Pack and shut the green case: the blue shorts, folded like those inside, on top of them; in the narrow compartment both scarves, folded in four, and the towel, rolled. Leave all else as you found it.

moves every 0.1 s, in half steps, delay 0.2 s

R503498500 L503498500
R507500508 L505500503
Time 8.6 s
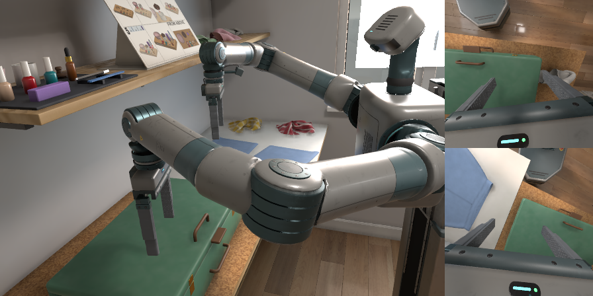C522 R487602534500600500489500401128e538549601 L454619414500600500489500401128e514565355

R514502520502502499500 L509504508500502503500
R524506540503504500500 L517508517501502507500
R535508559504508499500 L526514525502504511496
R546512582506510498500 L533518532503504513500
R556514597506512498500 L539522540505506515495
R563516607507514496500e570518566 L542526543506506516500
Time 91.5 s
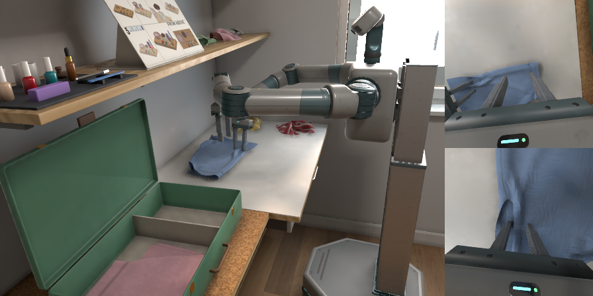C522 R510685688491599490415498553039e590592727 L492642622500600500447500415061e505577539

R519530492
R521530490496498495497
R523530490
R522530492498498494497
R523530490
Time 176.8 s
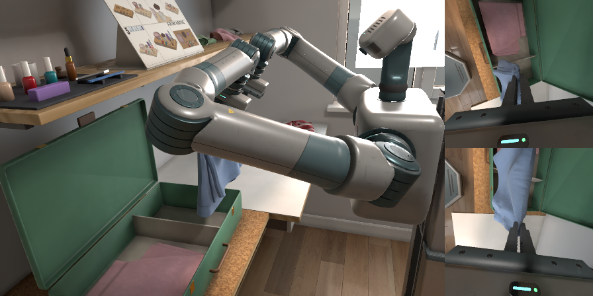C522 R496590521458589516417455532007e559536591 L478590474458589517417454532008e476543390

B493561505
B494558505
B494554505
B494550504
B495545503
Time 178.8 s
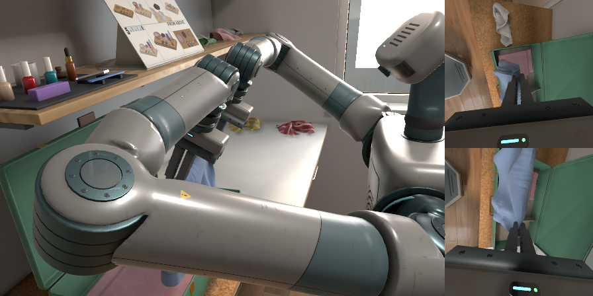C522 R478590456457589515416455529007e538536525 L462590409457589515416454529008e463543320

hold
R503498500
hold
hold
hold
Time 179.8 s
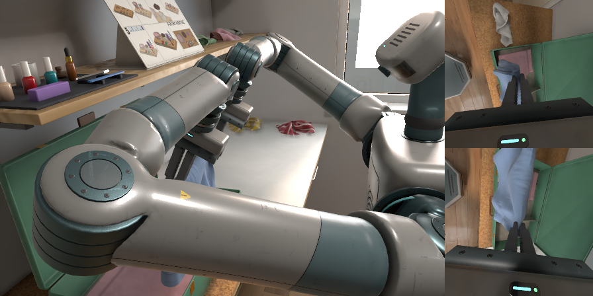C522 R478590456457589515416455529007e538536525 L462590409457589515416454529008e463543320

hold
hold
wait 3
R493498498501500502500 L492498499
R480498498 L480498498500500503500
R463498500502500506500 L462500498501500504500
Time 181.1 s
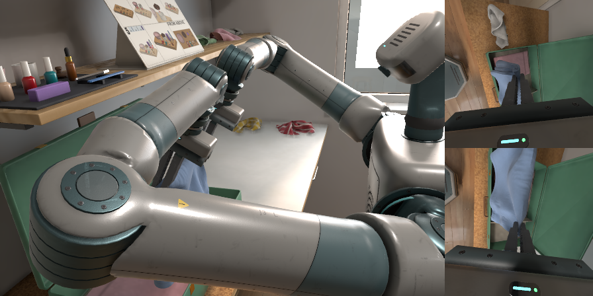C522 R470591457455588516417452528007e535537523 L454591409455588516417452528008e462546318

R414510510506500513500e470518484 L413510509505500512500
R415510512505500512500 L414512510505500512500
R418512515505500512500 L415514515505500512500
R418516518503500513500 L416518519502500511500
R419524525502500511500 L419524525502500511500e490524513
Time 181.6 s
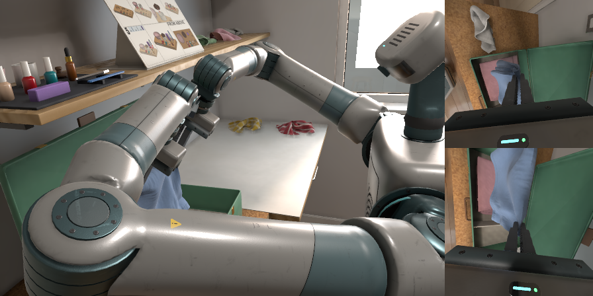C522 R453593458449584518421445527007e529541520 L437593411449584518421446527008e461552316

R420528529502500511500 L420528529502500511500e489528518
R422532532503500510500 L422530532505500512500e489530520
R424534531505500512500 L424532531505500512500
R424534531505500512500 L425536530503500510500
R425538530503500510500 L427538528503500510500
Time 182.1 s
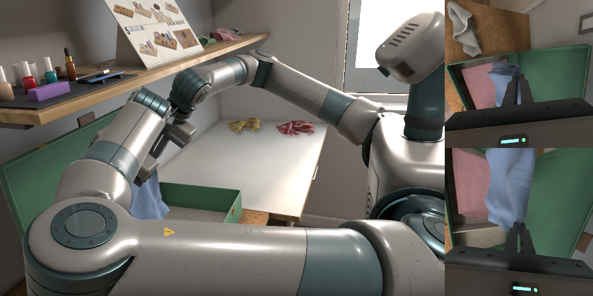C522 R436598463443580520424440526007e524547519 L420598415443580519424440526008e459557318

R428538530502500509500 L427540528502500509500
R431542527501500507500 L430542526502500509500
R437540525501500507500 L436540523
R444538521501500507500 L443538520502500506500
R455530515e482526489 L456530516502500506500
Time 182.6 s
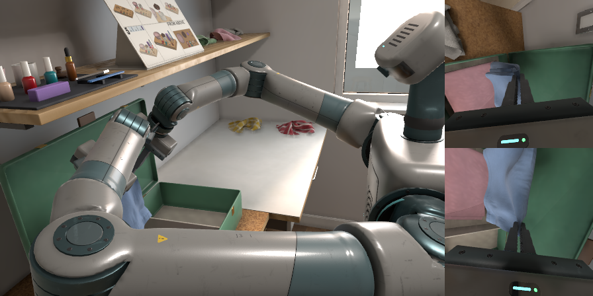C522 R421606469439577521428436525007e520555517 L405606421439577521427436525008e456564323

R468522512501500504500 L468524512
R482512507 L482512507
hold
hold
hold
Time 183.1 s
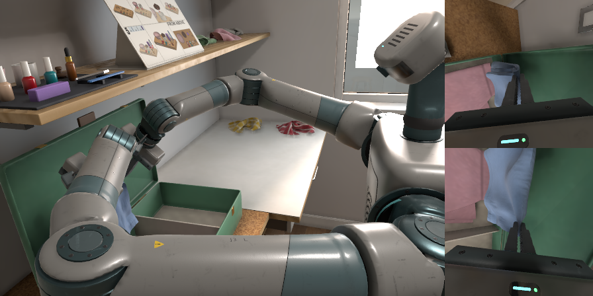C522 R412613472437575522429434524007e517559515 L395613424437575522429433524008e455569326

hold
hold
hold
L503496500
hold
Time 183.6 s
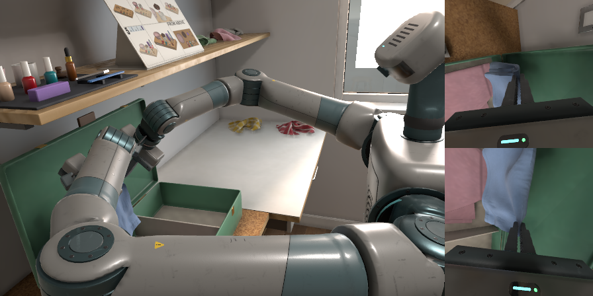C522 R411613472437575522429433524007e516560515 L395613424437574522429433524008e455570327

hold
R504502502 L503500500
R504508502 L503508500
R504518502 L504518502
R504526502500498503500 L504526502
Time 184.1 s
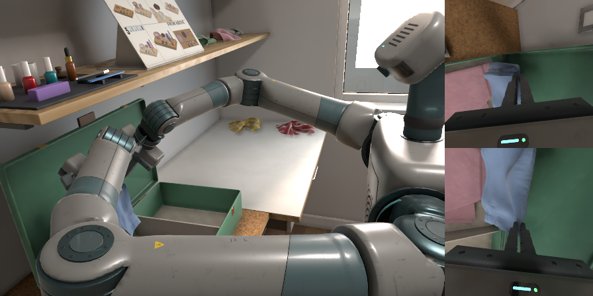C522 R411613472437575522429433524007e516560515 L395613424437575522429433524008e455570327

R507532502 L506532500500500503500
R508536501 L507538499e497520503
R510540499 L511542498e497522500
R513542497 L513542497e499518498
R517542496 L516542494e499522496
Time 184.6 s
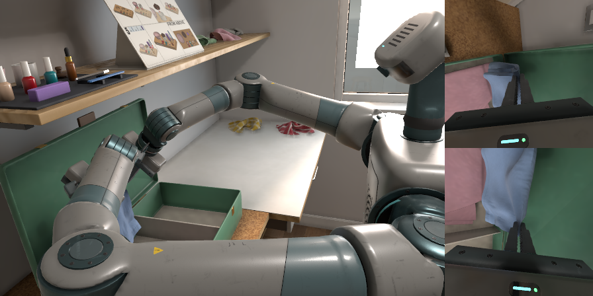C522 R412619473436574521430433524007e517563517 L396618425437574522430433524008e455573327

R519540494 L519540494e499522496
R522534495 L522536495e499522496
R522532492 L522532495e499522496
R520524493 L520526493e499520496
R515516495 L516518494
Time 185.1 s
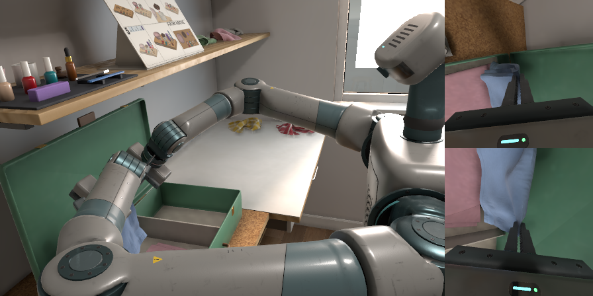C522 R415627472436574521430433524007e517567518 L398627424436574522430433524008e454576325

R510508497
hold
hold
hold
R503498500
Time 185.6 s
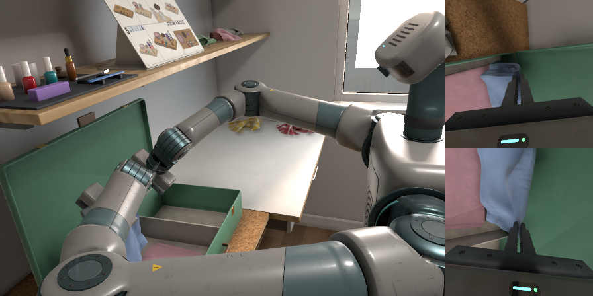C522 R417631471436574521430433524007e517569519 L401631423436574522430433524008e454578324

hold
hold
hold
R503506500 L502506499
R502514499 L502516499
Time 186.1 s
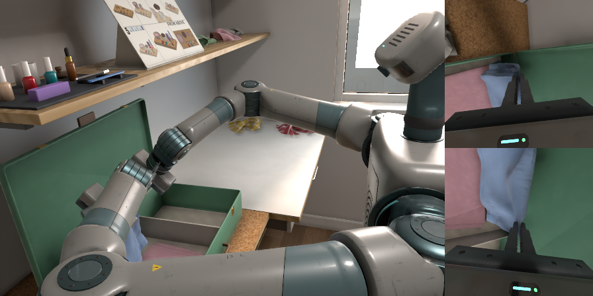C522 R417631471436574521430433524007e517569519 L401631423436574522430433524008e454578324

R502528499 L500528500500502500500
R502536499500502500500 L500536500
R504538499 L503536497
R510532497 L510534494499500498500
R526524491500500500500 L528526489
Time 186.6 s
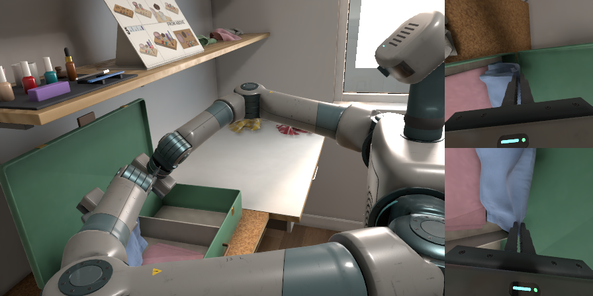C522 R417635471436574521430433524007e516572519 L400635423437574522430433524008e454581324

R545518485499500498500 L542518485499500498500
R557514480 L557512480499500498500
R564512479499500496500 L564512479497500497500
R564512479499500496500e508498509 L564514479498500494500
R561514479498500494500 L561516479496500493500
